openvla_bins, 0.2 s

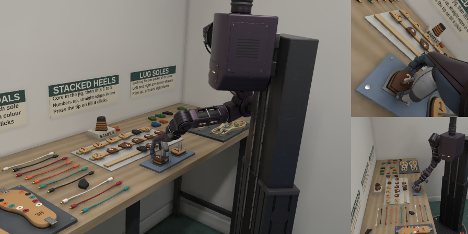R -65 162 1371, -6 95 30, -80 -22 56, 47, tips 13 8 105, 20 68 105, 5 68 105, -9 36 47, -19 35 42. Base. Camera 601, 5 -95 -30

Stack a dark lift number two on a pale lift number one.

128 128 128 128 128 128 103 128 123 129 128 131 128 128 130 129 128 128 128 128 128 128 128 128 128
